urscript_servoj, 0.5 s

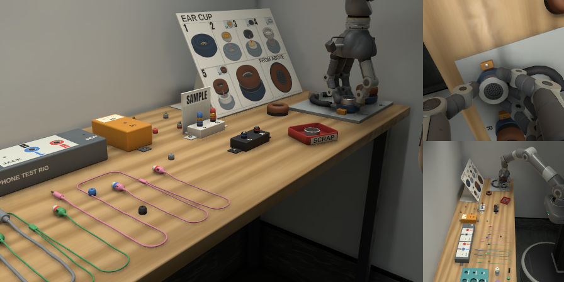R joints 49 59 -12 66 -5 66 -55, 456 -577 54, 1 0 -100, 90 -43 1, 45, tips 0 -35 175, 30 12 175, 0 34 178, -30 23 179. Torso joints 761. Camera 108 540 326, 55 -76 -34, -81 -58 0
servoj([0.8597, 1.0253, -0.2059, 1.1472, -0.0943, 1.1515, -0.9637])
rq_move(180)
set_thumb([0.000, -0.035, 0.175])
set_index([0.030, 0.012, 0.175])
set_middle([0.000, 0.034, 0.178])
set_ring([-0.030, 0.023, 0.179])
set_torso([0.761])

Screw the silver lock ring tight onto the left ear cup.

servoj([0.7368, 1.0699, -0.4464, 1.1300, 0.1240, 1.2197, -0.0389])
rq_move(205)
set_thumb([0.000, -0.018, 0.170])
set_index([0.030, 0.011, 0.174])
set_middle([0.000, 0.024, 0.176])
set_ring([-0.030, 0.008, 0.173])
